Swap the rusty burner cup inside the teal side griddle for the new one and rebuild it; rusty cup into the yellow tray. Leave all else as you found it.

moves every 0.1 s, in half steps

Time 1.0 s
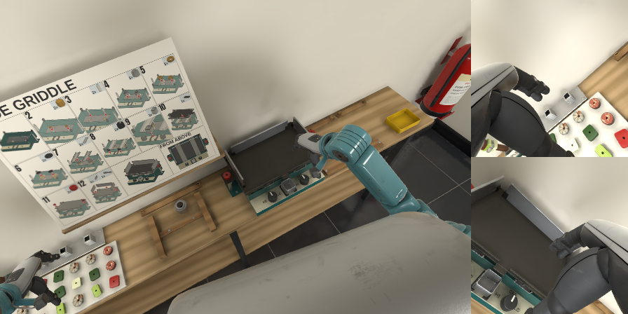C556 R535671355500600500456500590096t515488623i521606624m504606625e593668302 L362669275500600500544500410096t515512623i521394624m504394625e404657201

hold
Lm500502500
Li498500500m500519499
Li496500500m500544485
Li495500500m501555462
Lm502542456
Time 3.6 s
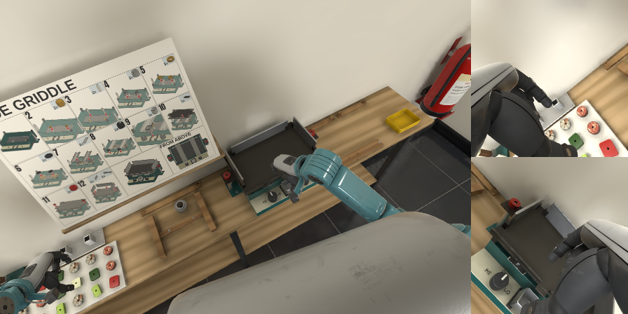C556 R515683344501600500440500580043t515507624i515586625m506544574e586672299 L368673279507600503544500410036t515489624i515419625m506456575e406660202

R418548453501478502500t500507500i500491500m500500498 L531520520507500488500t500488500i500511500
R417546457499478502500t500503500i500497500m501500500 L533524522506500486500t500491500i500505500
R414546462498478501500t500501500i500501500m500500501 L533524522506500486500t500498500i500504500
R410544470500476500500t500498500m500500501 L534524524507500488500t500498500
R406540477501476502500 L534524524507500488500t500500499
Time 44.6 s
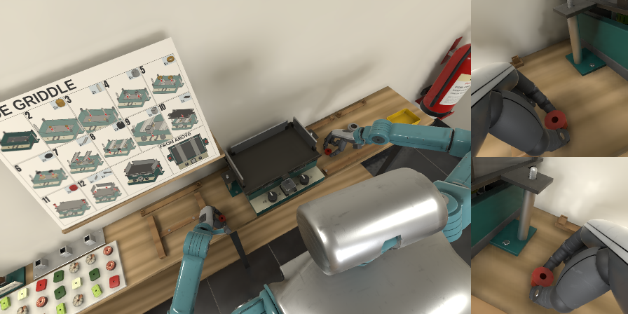C556 R571730402463591481454500589013t516528624i515568625m506545563e658667350 L460730333538591519545500411013t516472624i516433625m506455562e438709234

Rt500498500i501502500 Lt500503500i500498500
Rt500492500i500506500m500500502 Lt500507500i500494500m500501502
Rt500485500i500511500m500499506 Lt500515500i500488500m500501506
Rt499479499i499514500m500500506 Lt499521499i499485500
Rt499482499m500500506 Lt499519499i499490500m500500506
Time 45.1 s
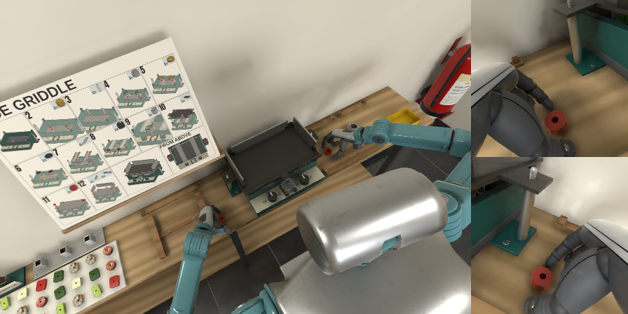C556 R571730402463591481454500589031t516515624i515578625m506544568e658667350 L460730333538591519545500411031t516485624i516421625m506456567e438709234

Rt500494500i500505500m500500505 Lt499507500m500500506
Rt500501500i500501500m500499504 Lt500499500i500499500m500500505
Rt500504501m500499503 Lt500495500m500500504
Rm500500502 Lt500496500
R501494502 L501496502
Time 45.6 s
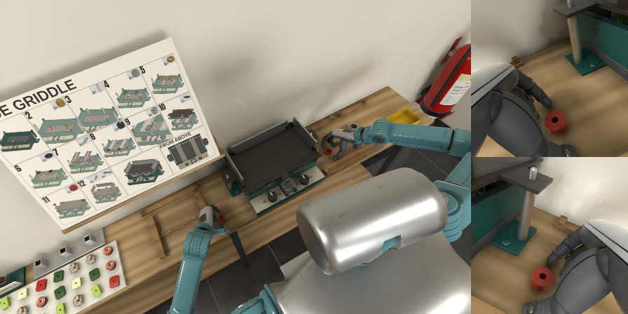C556 R571730402463591481454500589039t515509625i515583625m506543574e658667350 L460730333538591519545500411038t515490624i515417625m506456574e438709234

R499476502501500498500 L501478502
R495458506504500493500 L500460508
R484450515508500483500 L496450537
R472450527511500474500 L497450568
R468452534514500469500e456504548 L494452587
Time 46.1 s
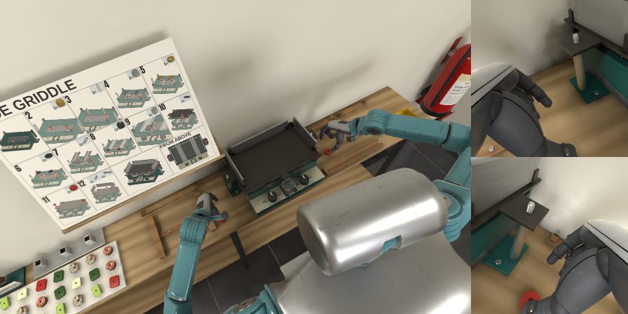C556 R567719406476596487454500589038t515510625i515583625m506544574e655667354 L459719343538591519545500411038t515490624i515417625m506456574e435709245

R468456532515502466500 L495452591
R464456527516502468500 L502456585
R460462522515500473500 L511466574
R458476506509500481500 L524480554
R457490489505500488500 L534492532
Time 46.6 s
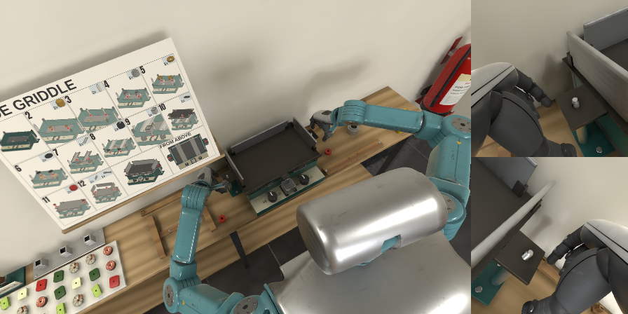C556 R559710411498600498455501589038t515510625i515583625m506544574e641668366 L461711361538591519545499411038t515490624i515417625m506456574e437706270

R460498482 L537498521
R466502483 L534500515
R480502489 L519500509
hold
hold
L500500500
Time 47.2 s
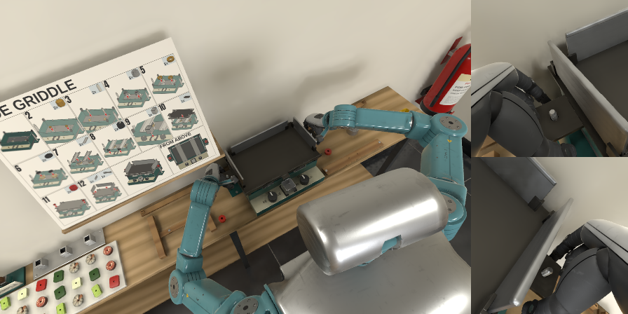C556 R552710408500600500455501589038t515510625i515583625m506544574e635669370 L467710365538591519545500411038t515490624i515417625m506456574e440707275

Rt500501500i500497500 Lt500498500i500503500
R500500500t500507500i500491500 Lt500492500i500509500
Rt500510500i500489500 Lt500497500i500505500
Rt500510500i500495500 Lt500496500i500504500m500500499
Rt500503500i500496500 Lt500500501m499500500
Rt500498500i500499500 Lt500497500i500505500
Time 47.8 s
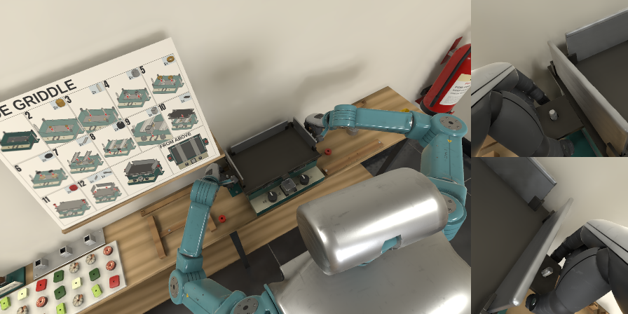C556 R552710408500600499455501589025t515519625i515574625m506544574e635669370 L467710365538591519545500411030t515485624i515423625m506456574e440707275

Rt500502499i500496499m500500499 Lt500496500m500500501
Rt501507499i501492499m500500497 Lt500495500i500504500
Rt501509498i501490498 Lt500496500
Rm500500497 Lt500498500
Rt500509499i501490499m500500497 Lt501495499i501506499m500500498
